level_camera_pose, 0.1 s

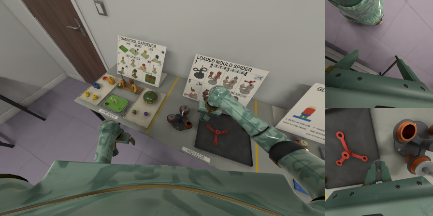R 245 572 311, 0 100 2, -95 -1 30, 15. L -231 656 183, 0 100 0, -100 0 5, 110. Base. Camera 660, 0 83 55, 100 0 0
R561643328500600502405499530015 L442664296500600500400500505110 B500500500

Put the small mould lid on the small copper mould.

R554634324500600501405499530000
